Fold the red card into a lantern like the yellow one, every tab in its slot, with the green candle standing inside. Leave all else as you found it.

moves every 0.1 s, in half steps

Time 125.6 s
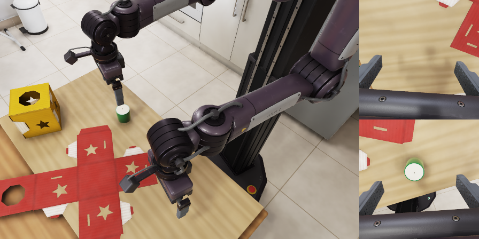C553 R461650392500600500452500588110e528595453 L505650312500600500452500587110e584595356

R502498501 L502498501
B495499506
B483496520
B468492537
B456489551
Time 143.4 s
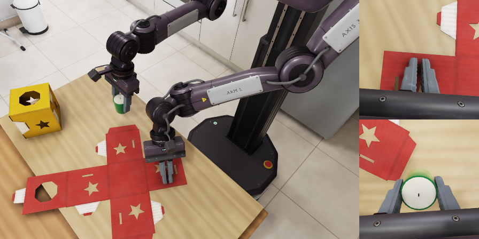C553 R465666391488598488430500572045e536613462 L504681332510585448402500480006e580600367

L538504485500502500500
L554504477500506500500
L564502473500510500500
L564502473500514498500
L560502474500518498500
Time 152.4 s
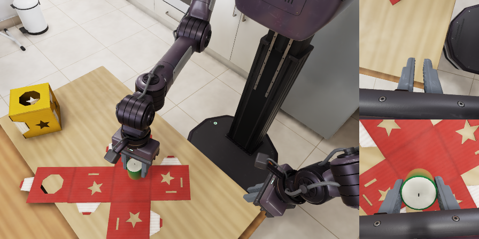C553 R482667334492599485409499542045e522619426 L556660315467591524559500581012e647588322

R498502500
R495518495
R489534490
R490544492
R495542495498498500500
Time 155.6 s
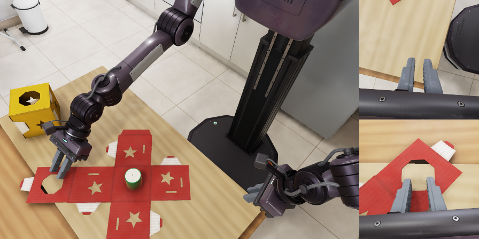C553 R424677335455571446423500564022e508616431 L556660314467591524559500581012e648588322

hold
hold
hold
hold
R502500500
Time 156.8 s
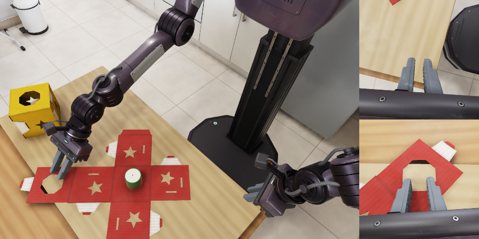C553 R425677334455571446424501564022e509616430 L556660315467591524559500581012e648588322

R489512488
R482516484
R490516492
R502510500
R513502501
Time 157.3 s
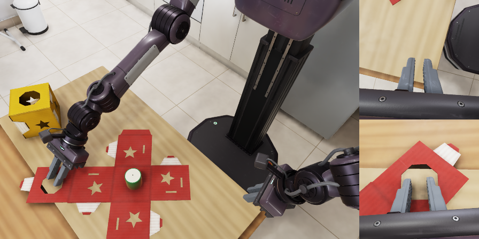C553 R422681331454570446424500565022e505610424 L556660315467591524559500581012e648588322

R522502499
R536502496
R549502507501500498500
R563502535505500495500
R572504561510500491500e569556550
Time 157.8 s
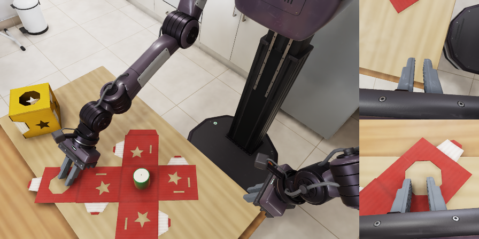C553 R432681333455571447424500565022e514618429 L556660315467591524559500581012e648588322

R566504579515498486500
R552508591519494483500
R533508597521486483500
R527508598521478485500
R533508597523476484500
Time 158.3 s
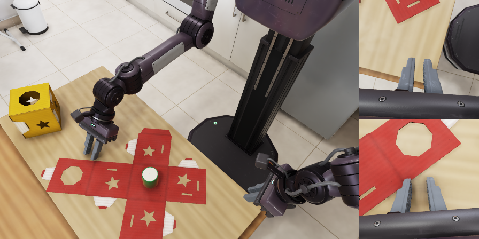C553 R445681355469584455418500557022e526628443 L556660315467591524559500581012e647588322

R542504593524474486500
R550506591524474486500
R553506586524474488500
R556506583524474488500
R558506583524476490500
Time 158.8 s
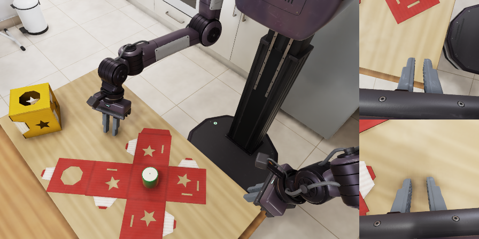C553 R457682377488594469407500536022e534630450 L556660315467591524559500581012e647588322

R559506585525474492500
R557506587527474492500
R557506587527474492500
R559506585527474494500
R563506584526474496500
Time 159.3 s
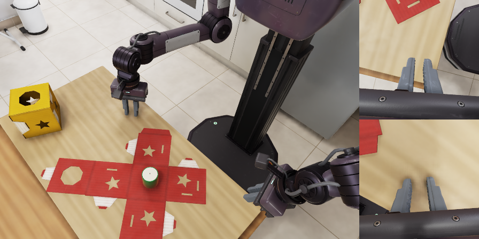C553 R473683398498599489401500512022e544631458 L556660315467591524559500581012e647588322

R568506581524474497500
R572506574516474498500
R578506564508474498500
R590508551503474497500
R598510535501474498500
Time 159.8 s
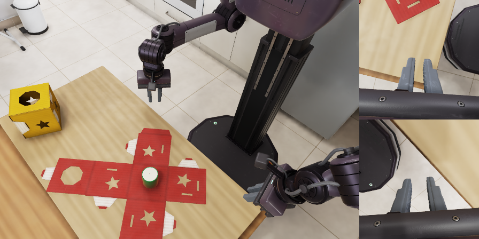C553 R494684415501600499401500488022e560629473 L556660315467591524559500581012e647588322

R595506511500474500500
R593504495500474500500
R591500485500474500500
R589500477500476500500
R588500471500476498500
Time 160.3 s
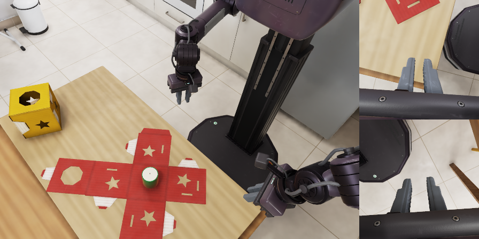C553 R519685413500600500407500464022e558624492 L556660315467591524559500581012e647588322

R585498466500474498500
R583498460498474499500
R577498453498476500500
R574498448500476500500
R568498447500474498500
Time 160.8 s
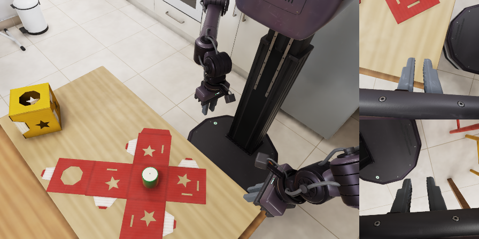C553 R541684401500600500418500443022e546628489 L556660315467591524559500581012e647588322

R555498454500474498500
R537498467500474500500
R522500479498476499500
R512500489498480499500
hold
